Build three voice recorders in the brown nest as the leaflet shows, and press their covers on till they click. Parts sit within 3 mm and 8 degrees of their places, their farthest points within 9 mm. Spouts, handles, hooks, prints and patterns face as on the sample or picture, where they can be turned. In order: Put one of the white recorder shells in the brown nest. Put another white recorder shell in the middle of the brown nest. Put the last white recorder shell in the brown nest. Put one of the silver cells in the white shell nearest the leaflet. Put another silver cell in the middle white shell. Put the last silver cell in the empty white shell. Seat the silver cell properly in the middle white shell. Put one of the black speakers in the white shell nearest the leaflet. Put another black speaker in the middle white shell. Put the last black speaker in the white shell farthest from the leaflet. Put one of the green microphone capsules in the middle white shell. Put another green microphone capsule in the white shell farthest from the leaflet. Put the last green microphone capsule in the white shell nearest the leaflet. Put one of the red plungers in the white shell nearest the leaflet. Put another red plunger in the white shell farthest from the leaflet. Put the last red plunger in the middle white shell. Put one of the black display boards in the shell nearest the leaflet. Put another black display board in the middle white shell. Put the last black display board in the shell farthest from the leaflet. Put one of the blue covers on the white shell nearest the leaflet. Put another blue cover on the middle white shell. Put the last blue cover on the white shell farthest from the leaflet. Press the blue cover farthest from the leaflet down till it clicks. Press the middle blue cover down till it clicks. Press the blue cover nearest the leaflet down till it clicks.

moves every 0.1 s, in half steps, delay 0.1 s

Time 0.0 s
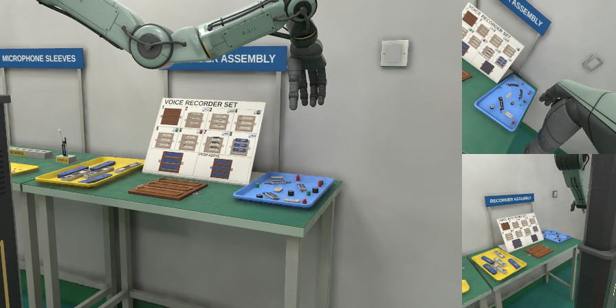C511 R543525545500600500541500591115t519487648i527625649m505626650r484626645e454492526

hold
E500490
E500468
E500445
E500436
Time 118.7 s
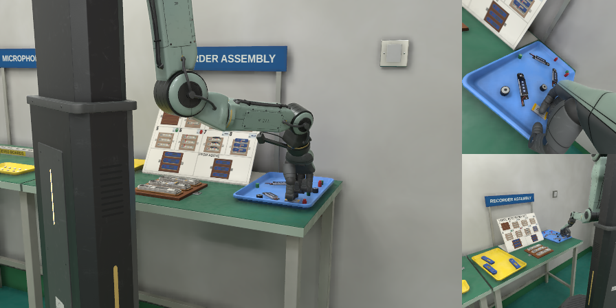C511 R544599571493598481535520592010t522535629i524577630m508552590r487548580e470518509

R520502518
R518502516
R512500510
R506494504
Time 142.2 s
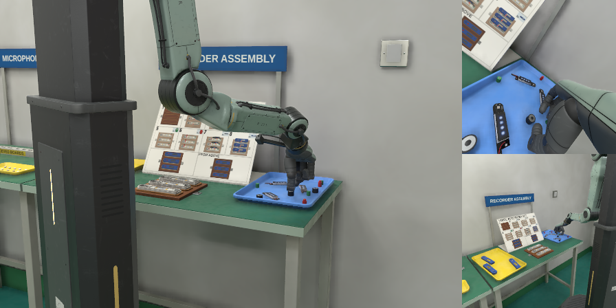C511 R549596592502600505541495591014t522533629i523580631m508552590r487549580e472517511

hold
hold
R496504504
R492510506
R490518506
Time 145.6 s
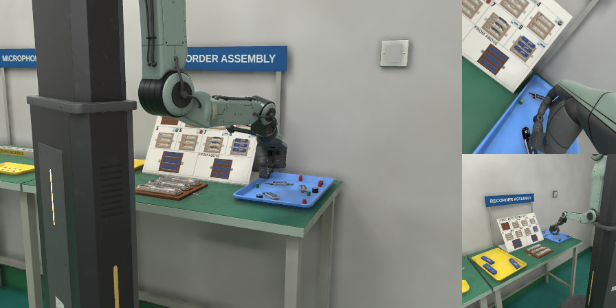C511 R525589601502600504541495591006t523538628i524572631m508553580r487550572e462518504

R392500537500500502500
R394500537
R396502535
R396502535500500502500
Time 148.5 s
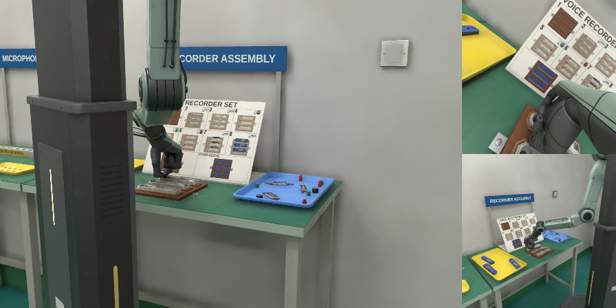C511 R442597630502600502541497591006t523538628i525572631m508553580r487550572e458517520

hold
Rt501502500
Rt500501500i500499500
Rt500499500i500501500
hold
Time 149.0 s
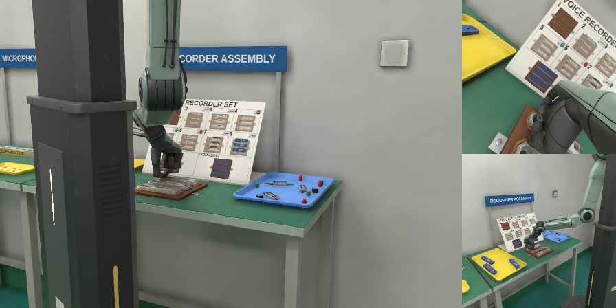C511 R442597630502600502541497591007t523537629i524572631m508553580r487550572e458517520

R500502500t500499500i500501500
Rt500499500i500501500
Rt500496500i500503500
Ri499505500
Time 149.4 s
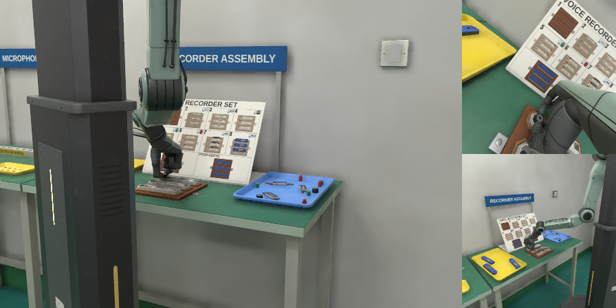C511 R442597630502600502541497591009t523536629i524574631m508553580r487550572e458517520

Rt500498500i499505500m500500501r500500501
Rt500501500m500499505r500499504
Ri500501500m500500507r500499506
Rm500500507r500499506
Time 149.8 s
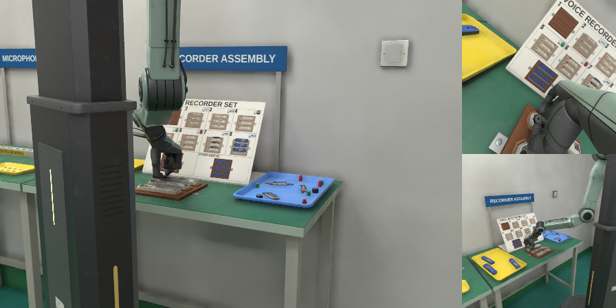C511 R442597630502600502541497591013t523533629i523579631m508552583r487549574e458517520

hold
Rm500500503r500500502
Rr500500501
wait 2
R500492498
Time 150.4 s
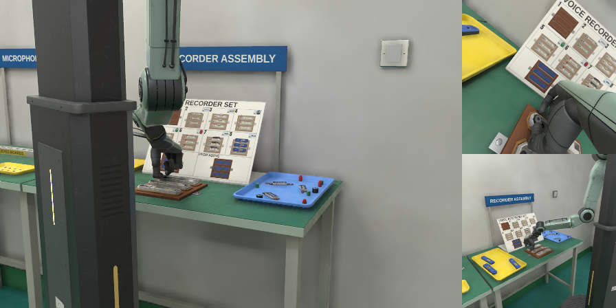C511 R442597630502600502541497591013t523534629i524579631m508553589r487548579e458517520

R502482498t500499500
R516470492500494500500
R532462482500486500500
R548470471500478500500
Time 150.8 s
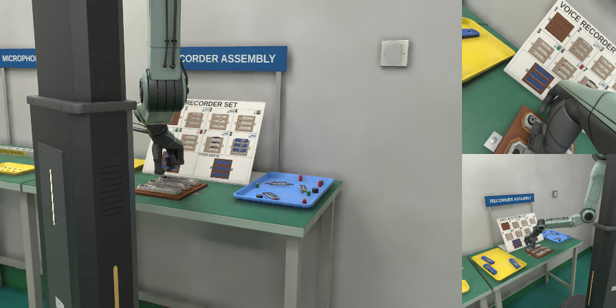C511 R445592628502600502538497592013t523534629i524579631m508553590r487548579e459517517

R560486465500472500500
R564496465502470500500
R560498467502472500500
R556500469500474500500
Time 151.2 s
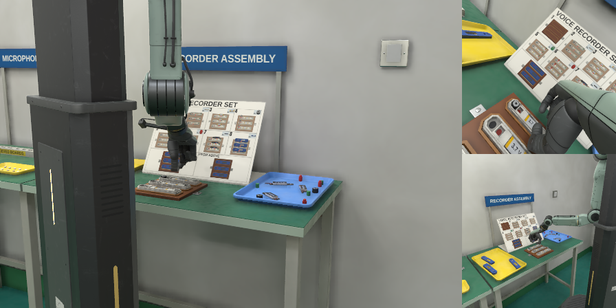C511 R458589621501600503518497598013t523533629i524579631m508553590r487548579e463518505

R556502469500474500500
R556500467500474500500
R556500467500474500500
R556500469500474498500
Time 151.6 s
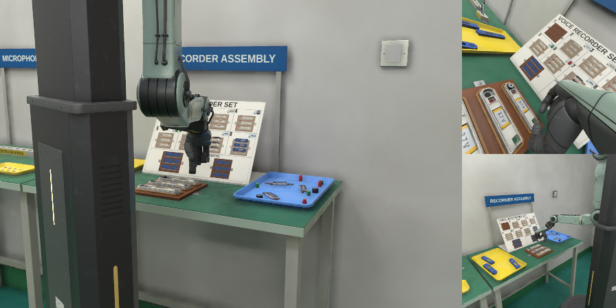C511 R470589614500600503498497600013t523533629i524579631m508553590r487548579e462518499

R554500469500474498500
R556502469500472500500
R562502467502470500500
R568500463500468500500
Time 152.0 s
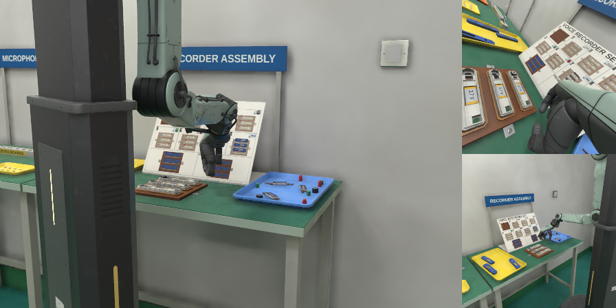C511 R481589608499600504480496598013t523533629i524579631m508553590r487548579e460518498

R571500459500466498500
R579500457500462498500
R585502451498460500500
R595502449498456500500
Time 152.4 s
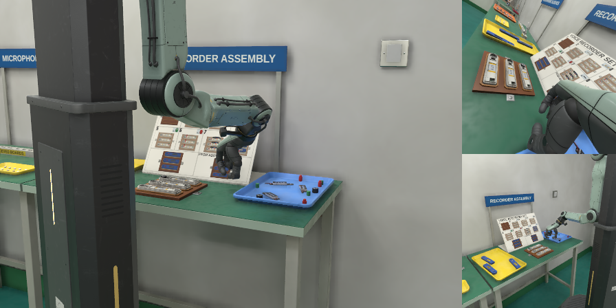C511 R499589597498600506452494587013t523533629i524579631m508553590r487548579e463518505

R601504447498452498500
R589516451496458498500
R568530463496468500500
R540532477496480500500
